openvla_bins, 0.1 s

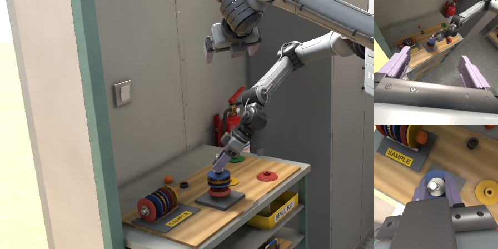R 106 141 1815, -58 77 27, 4 -31 95, 34. L 102 -171 1251, -4 27 96, 98 -19 9, 94. Base. Camera 835, -7 -95 -30

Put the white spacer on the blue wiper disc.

128 128 128 128 128 128 130 128 128 128 128 128 128 255 128 128 128
